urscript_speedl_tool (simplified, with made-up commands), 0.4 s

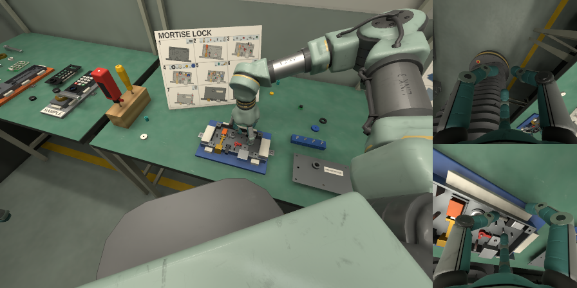R 114 508 407, 13 99 2, 95 -12 -27, 60, tips 0 -19 145, 42 23 145, -42 23 149. L -487 370 68, 0 100 0, -59 0 81, 41, tips 0 21 147, 18 -11 147, -37 -22 146. Base. Camera 540, 0 82 57, 100 0 0

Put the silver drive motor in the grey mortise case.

right: speedl(in_tool([0.004, 0.007, -0.059, 0.00, 0.00, 0.00]), a=5)
right: rq_move(154)
right: set_thumb([0.000, 0.000, 0.000])
right: set_index([0.000, 0.000, 0.000])
right: set_middle([0.001, 0.003, 0.000])
left: speedl(in_tool([0.000, 0.000, 0.000, 0.00, 0.00, 0.00]), a=5)
left: rq_move(182)
left: set_thumb([0.000, 0.000, 0.000])
left: set_index([0.000, 0.000, 0.000])
left: set_middle([0.000, 0.000, 0.000])
set_base([0.000, 0.000, 0.000])
